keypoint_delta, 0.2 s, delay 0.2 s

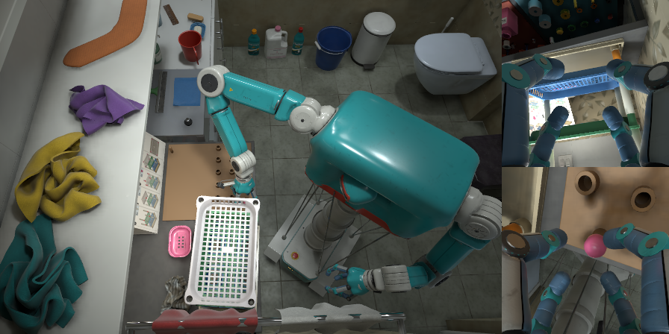R -10 1226 429, 1 95 -30, 51 25 82, 45, tips 0 -29 123, 29 0 123, 0 29 123, -29 0 123. L 287 1117 98, -65 76 1, 39 34 -85, 50, tips 0 32 123, 32 0 123, 0 -32 123, -32 0 123. Base. Camera 1316, 1 91 42, 100 -1 0

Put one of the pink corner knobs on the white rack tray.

R511518497497499497502502504t500500500i500500500m500500500r500500500 L500500501502501495499498503t500500500i500500500m500499500r501500500 B500500500
